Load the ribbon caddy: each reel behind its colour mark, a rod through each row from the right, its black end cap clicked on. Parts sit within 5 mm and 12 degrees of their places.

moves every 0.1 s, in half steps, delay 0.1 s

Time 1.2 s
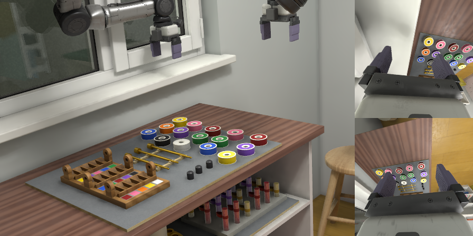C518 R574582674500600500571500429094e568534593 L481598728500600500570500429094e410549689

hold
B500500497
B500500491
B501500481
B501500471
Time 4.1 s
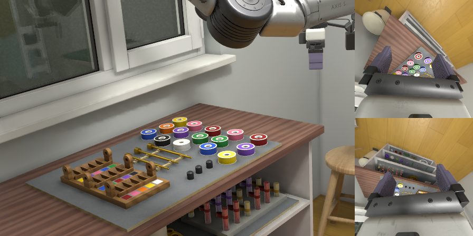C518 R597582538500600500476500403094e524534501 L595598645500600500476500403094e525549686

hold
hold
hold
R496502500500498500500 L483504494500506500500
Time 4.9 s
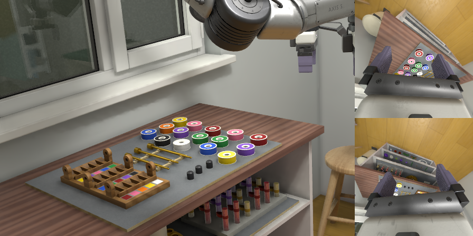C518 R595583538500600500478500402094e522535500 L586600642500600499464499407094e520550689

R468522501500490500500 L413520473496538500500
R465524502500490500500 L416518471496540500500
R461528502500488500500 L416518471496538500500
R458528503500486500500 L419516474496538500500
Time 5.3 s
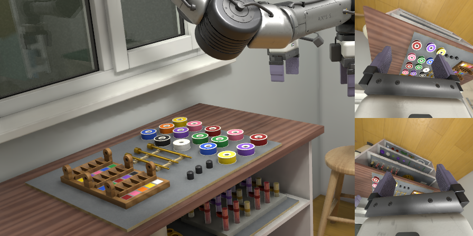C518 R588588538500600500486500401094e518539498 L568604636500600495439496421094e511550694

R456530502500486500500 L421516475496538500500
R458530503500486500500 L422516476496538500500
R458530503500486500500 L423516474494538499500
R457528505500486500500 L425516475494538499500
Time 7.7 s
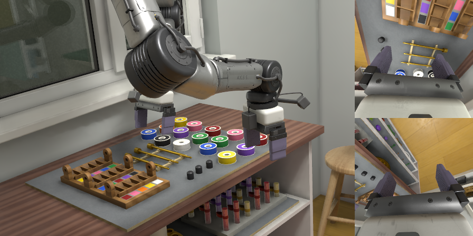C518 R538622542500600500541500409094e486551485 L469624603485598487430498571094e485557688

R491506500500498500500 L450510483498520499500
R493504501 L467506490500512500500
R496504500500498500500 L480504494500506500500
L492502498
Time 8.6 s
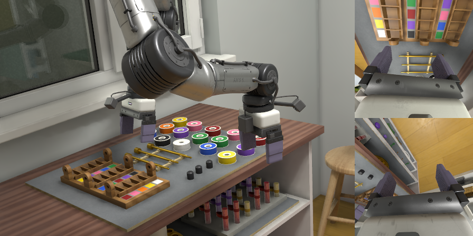C518 R536623542500600500543500410094e484551484 L458626599483598488441500580094e481559682

hold
L503482504500500500466
L509464509
L523452521506498492500
L538452531513496484500
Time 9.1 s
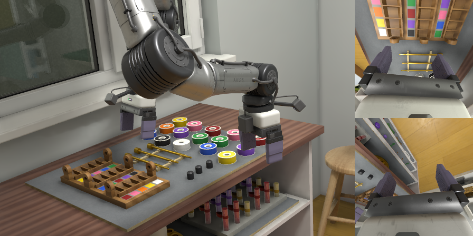C518 R536623542500600500543500410094e484551484 L459623600483598488441500580094e482559684

L549470536518496478500
L557494538523496473500
L561510538526496471500
L562516536526496471500
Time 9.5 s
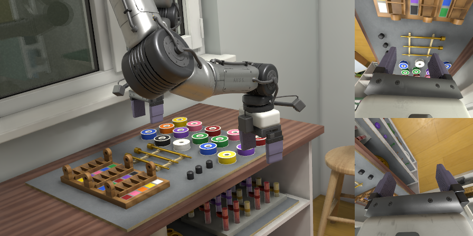C518 R536623542500600500543500410094e484551484 L467616607496600498439499579074e483557687

L561522535524496470500
L561526535524496470500
L561528534524496470500
L560528533524494470500
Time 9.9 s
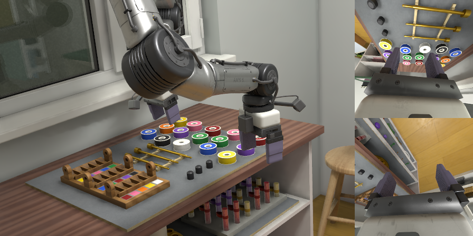C518 R536623542500600500543500410094e484551484 L482621616520596519435498576060e485558686

L560528533525494472500
L560528533525496472500
L561526534524496470500
L560526533524496470500
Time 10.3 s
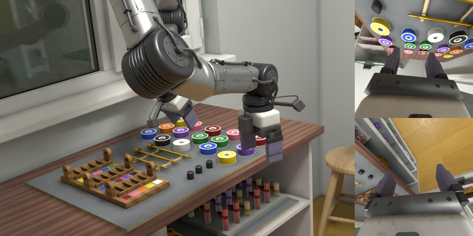C518 R536623542500600500543500410094e484551484 L495627623538585537432498574060e488560682

L554530530523496473500
L549534527519496476500
L533538519513498484500
L518540509506498492500
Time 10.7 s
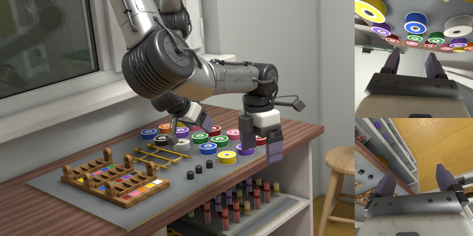C518 R536623542500600500543500410094e484551484 L507633630552568551430500571060e491562677

L505532503504500497500
L500522500
hold
hold
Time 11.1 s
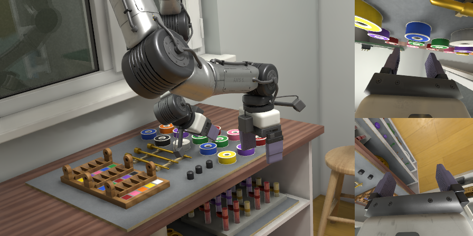C518 R536623542500600500543500410094e484551484 L509640631554564554430500571060e491563672

hold
L499518502
L499534502
L499540502
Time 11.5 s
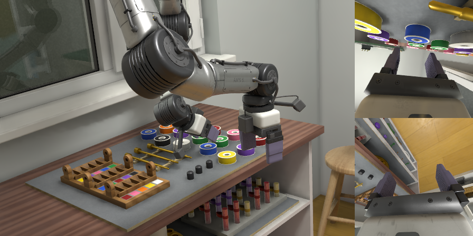C518 R536623542500600500543500410094e484551484 L509642631554564554430500571060e490563672

L500540500
L500532500
L500520500
L500508500
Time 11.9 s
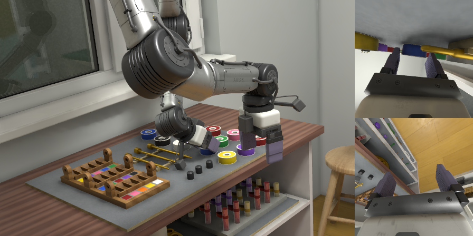C518 R536623542500600500543500410094e484551484 L509650631554564554430500571060e489565666

L500502500
hold
L500500500500500500489
hold
hold
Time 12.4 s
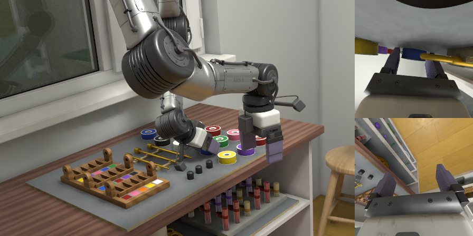C518 R536623542500600500543500410094e484551484 L509651631554564554430500571060e489565665

hold
hold
hold
L500490500500500500494
L500472500
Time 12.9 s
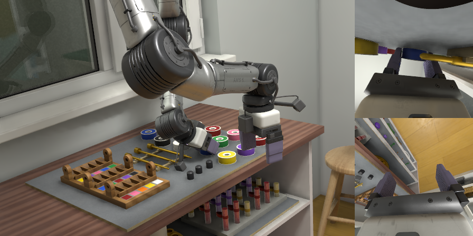C518 R536623542500600500543500410094e484551484 L509651631554564554430500571053e489565665

L490452497496500503500
L474436489491500509500
L455442482485500517500
L439464474477500524500
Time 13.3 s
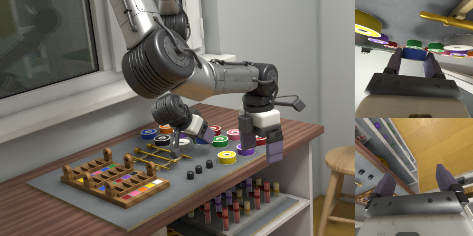C518 R536623542500600500543500410094e484551484 L505640630551569551430500571053e489563673

L431482469475500528500e485492524
L428490465475500528500
L430492466472500528500
L427492467472498528500
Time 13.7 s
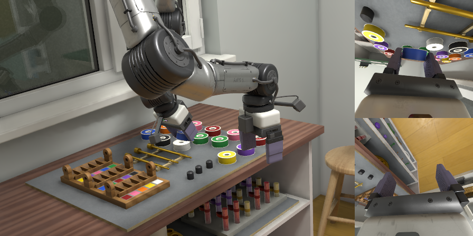C518 R536623542500600500543500410094e484551484 L491636623536586536430500571053e486561679

L429490468472498528500
L430490466472500528500
L430490466472500528500
L427490467472500528500
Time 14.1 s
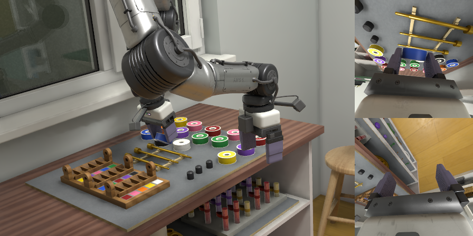C518 R536623542500600500543500410094e484551484 L476634616517597517429500571053e481559682

L428490465472500528500
L429492464472500528500
L431494460472500528500
L432496458472500528500
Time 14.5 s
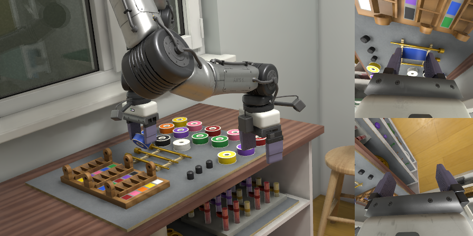C518 R536623542500600500543500410094e484551484 L460632608496600496429500571053e478558685

L432498456472500528500
L434500453472500528500
L438502450472500528500
L440504451472500528500
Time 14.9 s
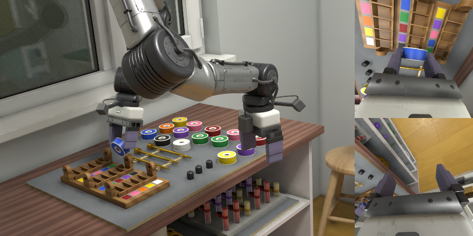C518 R536623542500600500543500410094e484551484 L446632598476594476429500570053e475558683

L441508452475502528500
L444510451476502526500
L453516456480500521500
L465526467486500515500
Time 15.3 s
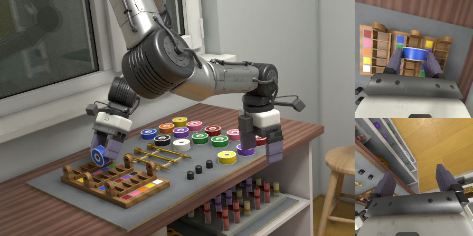C518 R536623542500600500543500410094e484551484 L434634587459581459429500571053e476561677

L476528477491500509500
L488522487
L494512495
hold
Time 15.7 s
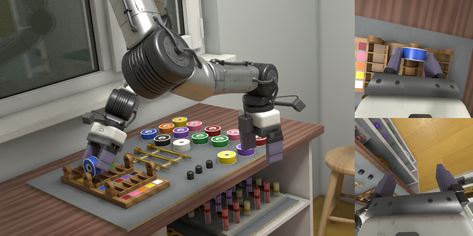C518 R536623542500600500543500410094e484551484 L429639583454577455429500571053e476563670

hold
hold
L500510500
L498518499
L499520497
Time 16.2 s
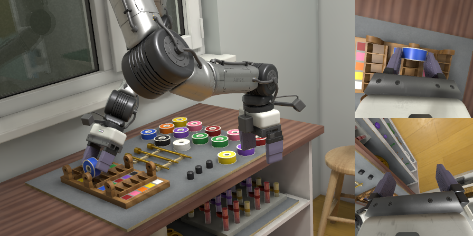C518 R536623542500600500543500410094e484551484 L429640583454577455429500571053e476563669

L500518500
L500516500
L500512500
hold
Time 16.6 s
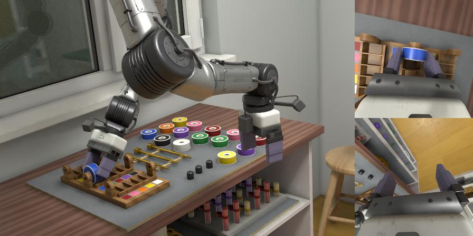C518 R536623542500600500543500410094e484551484 L429644582455577455429500571053e476564667

hold
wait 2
L500500500500500500510
L500500500500500500507
hold
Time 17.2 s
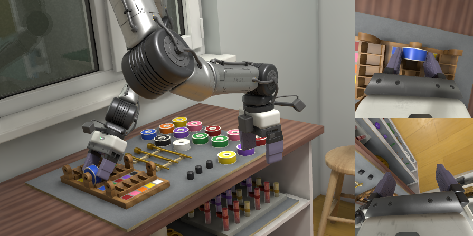C518 R536623542500600500543500410094e484551484 L429644582455577455429500571053e476564666

hold
L501490503
L506474505
L520462519505500496500
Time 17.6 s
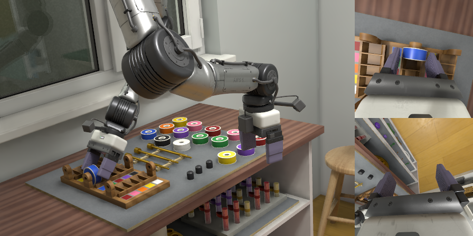C518 R536623542500600500543500410094e484551484 L429643583455577455429500571060e476564667

L539458538513498488500
L554466552521498481500
L564480560527496478500
L570490561529496474500
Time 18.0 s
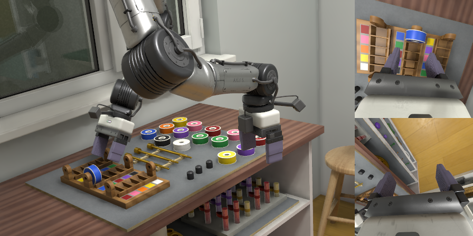C518 R536623542500600500543500410094e484551484 L436635590461583461429499570060e476561677

L570494561530496473500
L573496560532496473500
L574496558531496475500
L577498555531498475500
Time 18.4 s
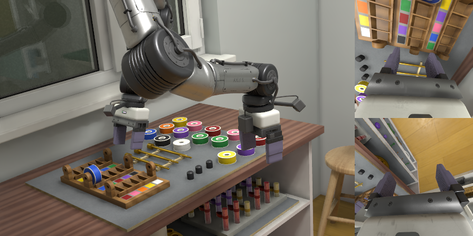C518 R536623542500600500543500410094e484551484 L451633603478596480426497568060e477557685

L578500553532498473500
L580502550530496473500
L581502548529496474500
L581502548531498475500
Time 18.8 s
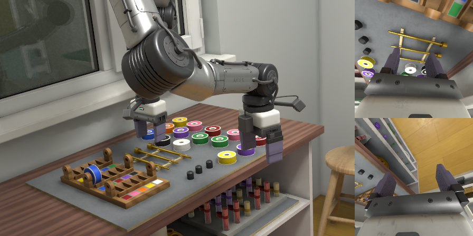C518 R536623542500600500543500410094e484551484 L470633616499600504424497565060e480556688

L580502545532498473500
L578502545530496473500
L581502544529496474500
L580502545531496475500
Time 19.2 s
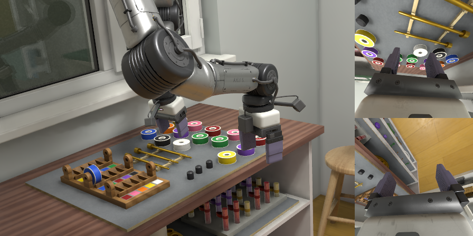C518 R536623542500600500543500410094e484551484 L487633626517595527422497562060e484557688

L578500545531496475500e531506489
L579498543530498473500
L581498544530498473500
L577500544528496476500
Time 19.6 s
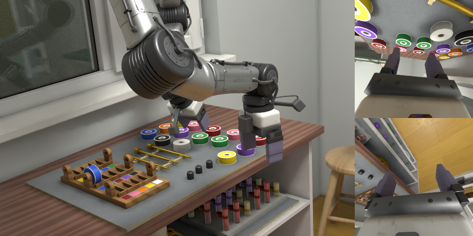C518 R536623542500600500543500410094e484551484 L504633636533582547420498560060e490558686

L573504542527496478500
L558514532523498482500
L535528520513498488500
L515534510505500494500
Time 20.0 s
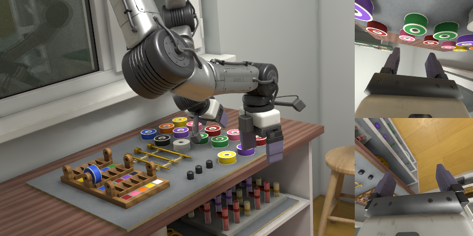C518 R537623542500600500543500410094e484551484 L518636644543566562418499558060e495559683

L505528503
L500516500
L500506500500500500500
hold
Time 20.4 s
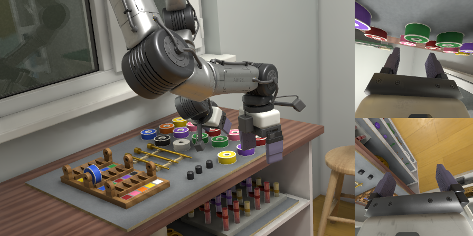C518 R536623542500600500543500410094e484551484 L519640644544564562418500558060e496560680

hold
L498516499
L500534500
L498542499
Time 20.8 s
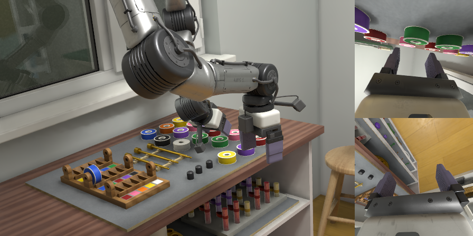C518 R536623542500600500543500410094e484551484 L519643645544564563418500558060e495561679

L500538500
L500530500
L500520500
hold
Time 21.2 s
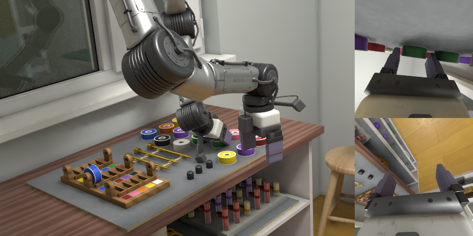C518 R536623542500600500543500410094e484551484 L519650644544564563418500558060e495563674

L500502500
L500500500500500500489
hold
L500500500
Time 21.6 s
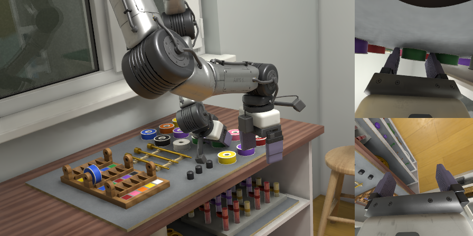C518 R536623542500600500543500410094e484551484 L519651644544564563418500558058e495563673

hold
L500498500
L500484500500500500494
L498464499
L488444494495500504500
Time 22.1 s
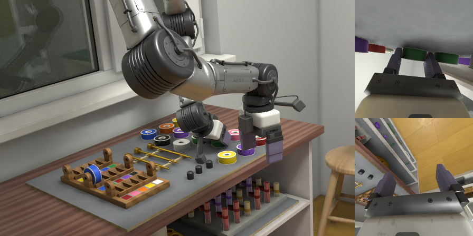C518 R536623542500600500543500410094e484551484 L519650644544564562418500558053e495563674

L472434485488500510500
L451452473483502516500
L436476463476504521500e487490525
L428490456472504524500
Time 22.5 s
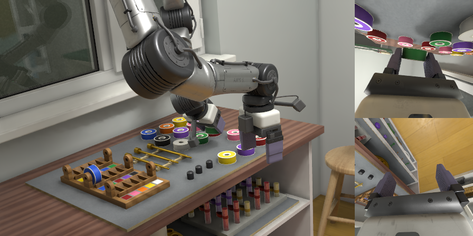C518 R536623542500600500543500410094e484551484 L515639642541570558418500558053e493559683

L427492458472502524500
L429494459472502524500
L432494458471504526500
L431494460471504526500
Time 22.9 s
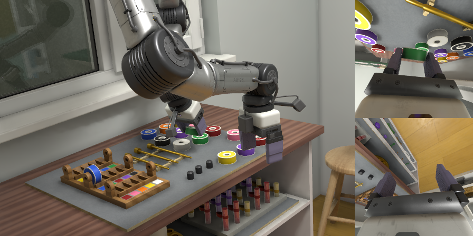C518 R536623542500600500543500410094e484551484 L498636632527588539420498560053e489558686

L431492460472502524500
L430492457472502524500
L430492457472504524500
L429490459471504526500
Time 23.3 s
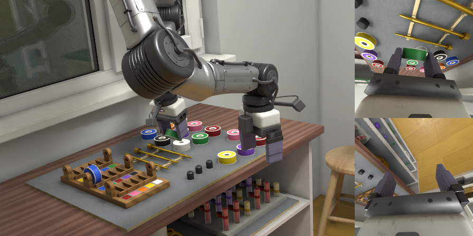C518 R536623542500600500543500410094e484551484 L483635623511598519422496563053e485557688

L429490459471504526500
L432490458472502524500
L430490457472502524500
L428492456471504526500
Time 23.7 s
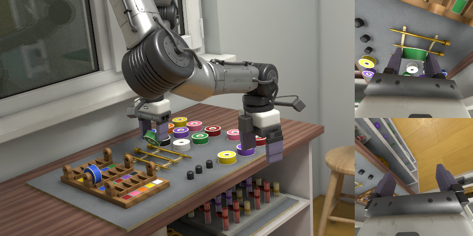C518 R536623542500600500543500410094e484551484 L468633614493600498425496566053e481556690

L429494455471504526500
L432496452472502524500
L432498449472502524500
L434500448472504524500
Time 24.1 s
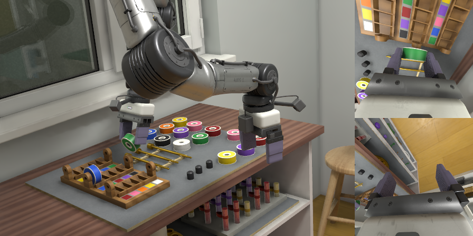C518 R536623542500600500543500410094e484551484 L453631604476594478427497568053e479556688

L437504448472504524500
L442512450473502522500
L449522456477502519500
L465532468485502512500
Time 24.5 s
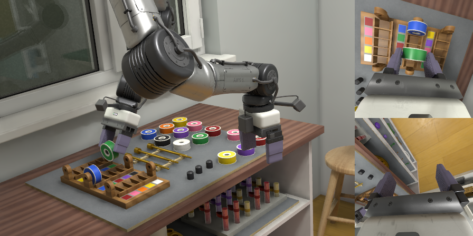C518 R536623542500600500543500410094e484551484 L439632592460582460429499570053e478559682

L481536479493502505500
L491530491
L495520497
hold
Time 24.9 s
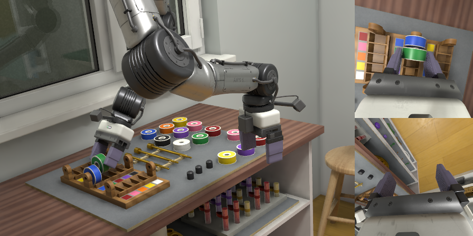C518 R536623542500600500543500410094e484551484 L434639587455577454429500571053e479562675

L500502500
hold
hold
L500510500
L500518500
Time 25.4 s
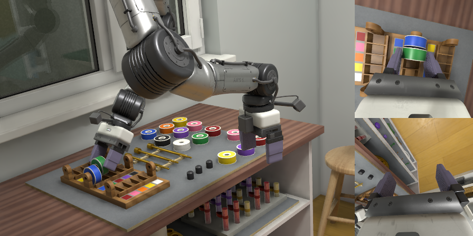C518 R536623542500600500543500410094e484551484 L433640587455577455429500571053e479562674

L500520500
L500516500
hold
hold
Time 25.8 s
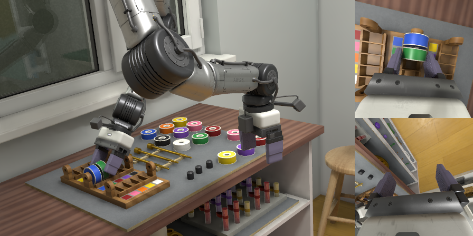C518 R536623542500600500543500410094e484551484 L433644587455577455429500571053e479563671

hold
L500500500499500502510
L500500500499500502507
hold
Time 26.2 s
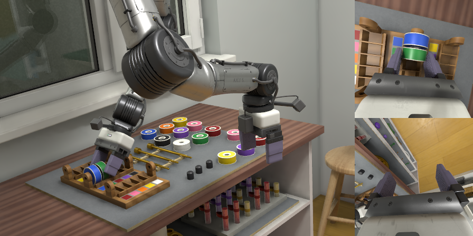C518 R536623542500600500543500410094e484551484 L433644587454576454429500571053e479563671

hold
hold
hold
L504490502
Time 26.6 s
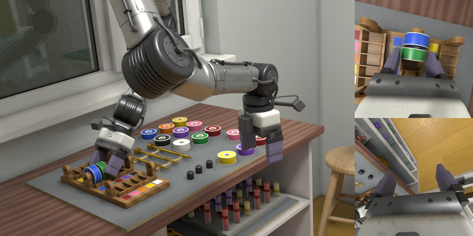C518 R536623542500600500543500410094e484551484 L433644587454576454429500571060e480563671

L506474505
L520462519505500494500
L538456540514500487500
L555464555519500480500
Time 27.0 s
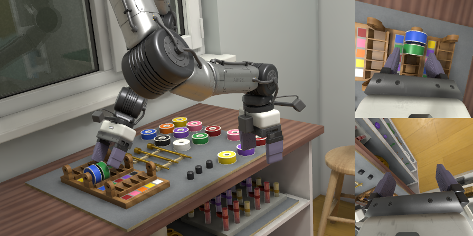C518 R536623542500600500543500410094e484551484 L436638590456579457430500571060e480562676

L567478563523500476500
L571488568527500473500
L572494570528500472500
L572496570528500472500
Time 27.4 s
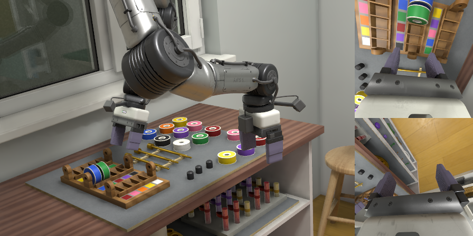C518 R536623542500600500543500410094e484551484 L450633604471592472430500571060e480557688

L573498569528500472500
L572502570529500470500
L572504570527500469500
L570504570526500471500
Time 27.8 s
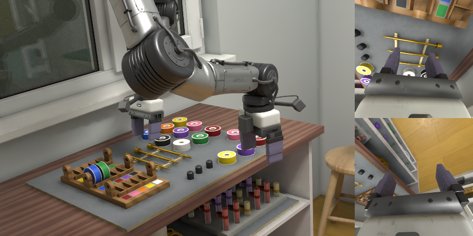C518 R536623542500600500543500410094e484551484 L465633619492599492429500571060e482553695

L570504570528500472500
L570502570528500472500
L570502570528500472500
L569502567528500472500
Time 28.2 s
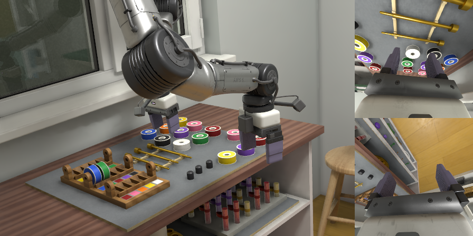C518 R536623542500600500543500410094e484551484 L478633632510599510429500571060e484550699

L569502567528500472500
L569500567528500472500
L568498569528500472500
L568498569528500472500
